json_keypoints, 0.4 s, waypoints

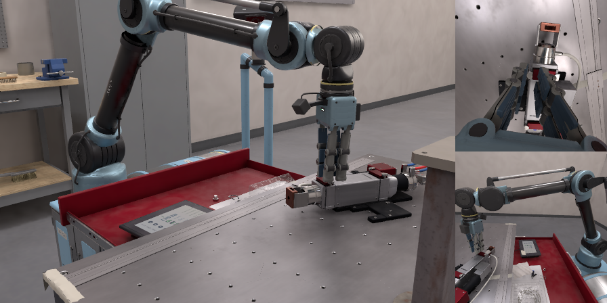R 106 792 98, -1 -1 -100, -53 -85 1, 19. Camera 843 1288 384, -64 -72 -27, -74 67 -1
{"arm": {"points": [107.0, 793.1, 218.0, 116.3, 808.5, 97.8, 95.4, 775.4, 98.3]}}

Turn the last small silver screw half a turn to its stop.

{"arm": {"points": [108.0, 795.2, 207.5, 114.1, 809.8, 87.2, 99.3, 778.0, 87.7]}}
